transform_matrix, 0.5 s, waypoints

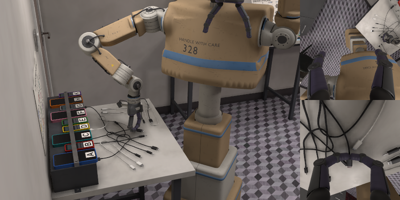R 175 -297 18, 5 4 -100, -100 -6 -5, 0, tips 0 -9 130, 0 7 130. L 255 124 559, 0 0 -100, 0 -100 0, 126, tips 0 75 146, 0 -74 147. Base. Camera 1381 441 870, -79 -43 -44, -47 88 -2
right matrix: 0.066 -0.997 0.050 0.175 -0.997 -0.064 0.040 -0.297 -0.037 -0.053 -0.998 0.018; gripper: 0.000; thumb: 0.000 -0.009 0.130; index: 0.000 0.007 0.130
left matrix: 1.000 0.000 -0.002 0.255 0.000 -1.000 0.000 0.124 -0.002 0.000 -1.000 0.559; gripper: 0.126; thumb: 0.000 0.075 0.146; index: 0.000 -0.074 0.147
base: 0.000 0.000 0.000

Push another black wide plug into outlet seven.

right matrix: -0.453 -0.890 0.049 0.183 -0.891 0.454 0.010 -0.339 -0.031 -0.039 -0.999 0.044; thumb: 0.000 0.001 0.123; index: 0.000 -0.008 0.120
left matrix: 1.000 0.000 -0.001 0.256 0.000 -1.000 -0.002 0.125 -0.001 0.002 -1.000 0.559
